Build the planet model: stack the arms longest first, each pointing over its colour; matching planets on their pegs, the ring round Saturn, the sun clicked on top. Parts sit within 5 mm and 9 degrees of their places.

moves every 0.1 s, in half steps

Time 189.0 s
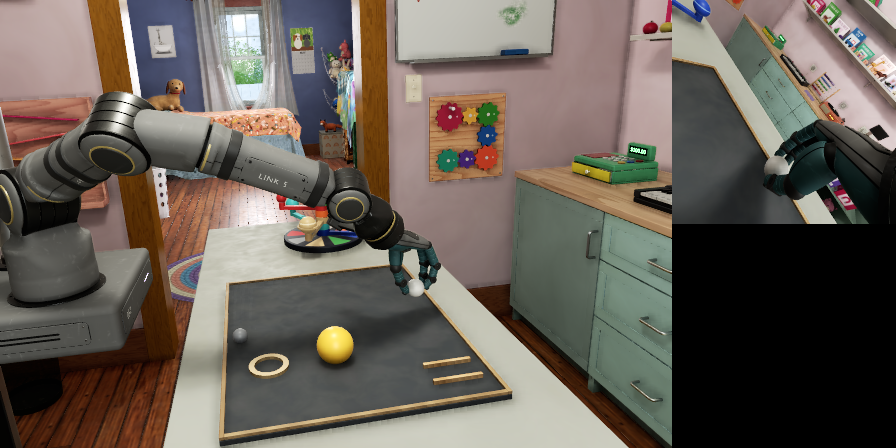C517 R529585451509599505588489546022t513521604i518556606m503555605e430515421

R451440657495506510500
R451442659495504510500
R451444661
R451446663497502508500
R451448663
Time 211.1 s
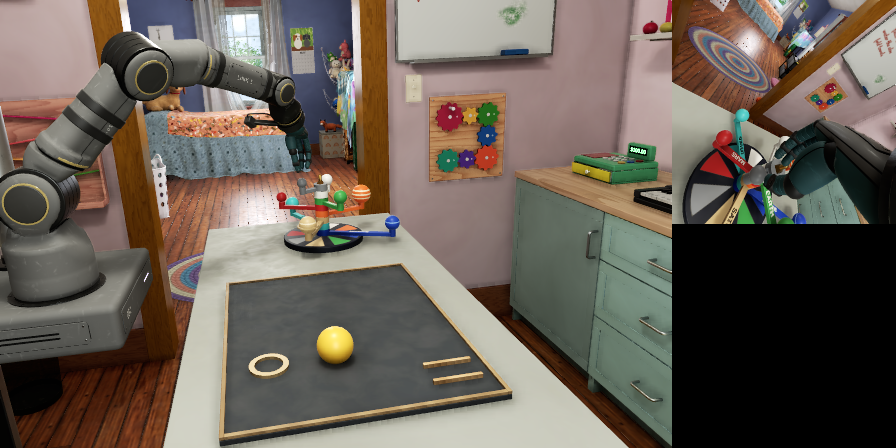C517 R478553554506600504532495595021t513522604i518555605m504555605e423496465

R549490532495532508500m500497500
R555516538495534510500t500502500
R555536538495532510500t501511497i500492498m500496499
R540544527497524506500t500501500i500499500m500499500
R525542516t500499500i500502500
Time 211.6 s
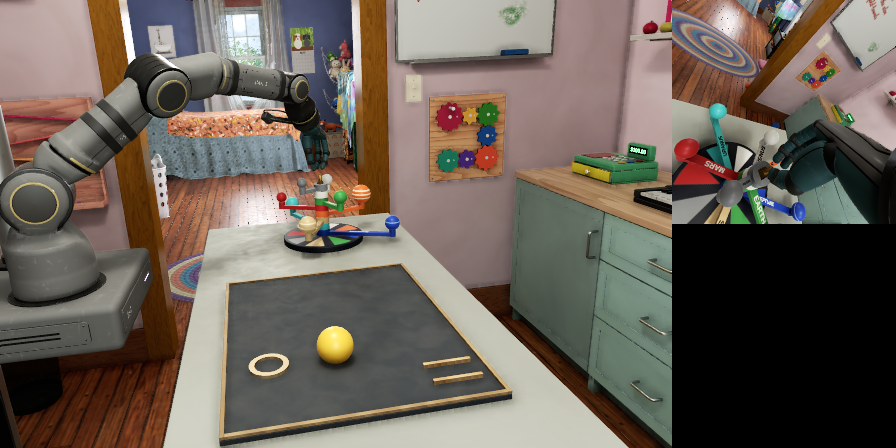C517 R487557560500600500549501587010t513528603i518550605m504551605e426504476

Rm500502500
R504516502
R502508498
hold
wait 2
R502506498
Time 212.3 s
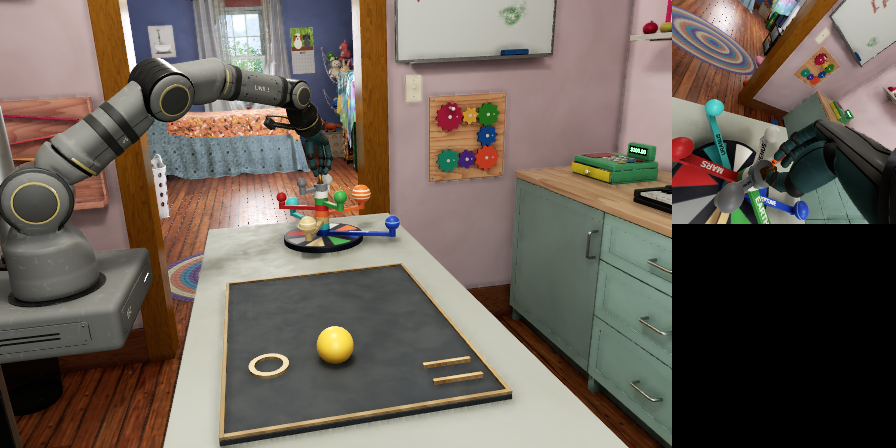C517 R488559561500600500551500586015t513526604i518553605m504553605e426505477

R502512498
R502518498
R502522498
R500524498
R500526498
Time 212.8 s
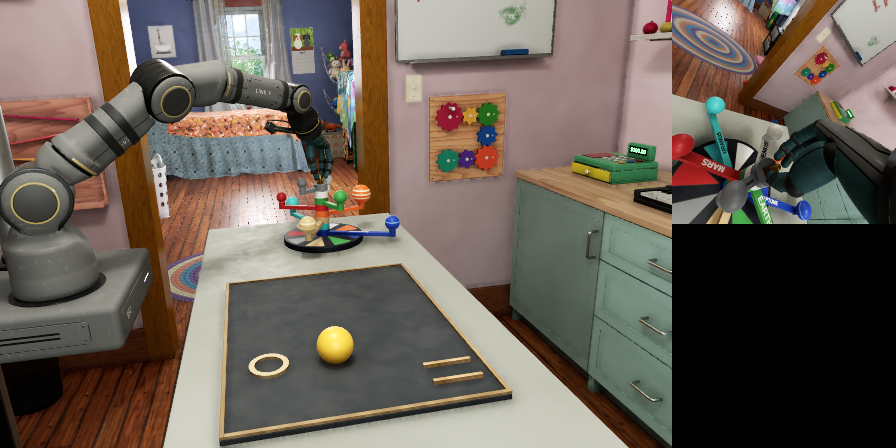C517 R488562561500600500551500586015t513526604i518553605m504553605e427506477

R500526498
R500526498
R500522498
R500520498
Rt501507499i500496499m500498500
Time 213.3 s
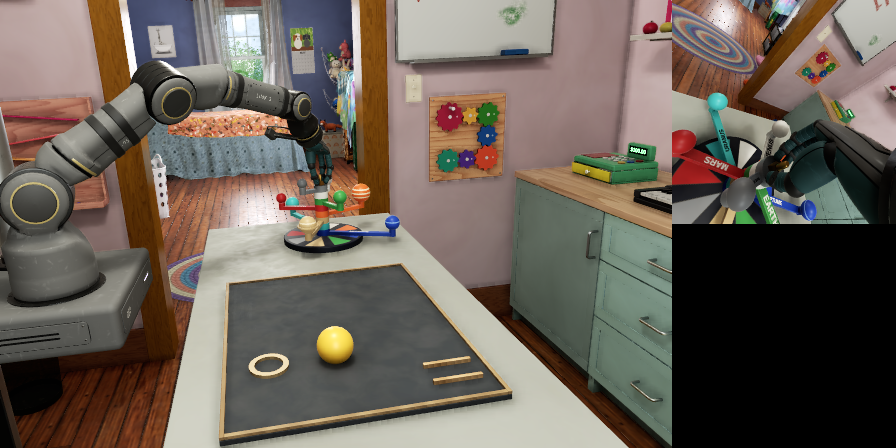C517 R488565561500600500551500586015t513525604i518553605m504553605e427507477

R502518498t502517495i499490497m500495498
Rt503526489i499483493m500492496
Rt503524490i499486494m500493497
R502510498t501514495i500490497m500498500
R502504498t500506498i500496499m500501501
R502494498t499498501i500500501m500503502
